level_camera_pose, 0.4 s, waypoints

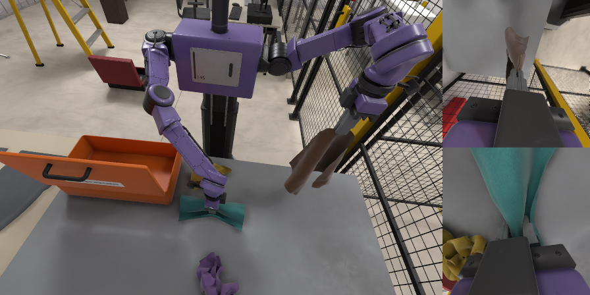R 3 792 322, 0 100 0, -15 0 -99, 28. L 341 378 377, 0 100 1, 15 -1 99, 2. Base. Camera 1657, 4 78 62, 100 -4 0
R501698330500600500485500401028 L585594344500600501515499599002 B500500500

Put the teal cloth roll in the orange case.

R500681336499600500485500401022 L585594344500600501515499599000
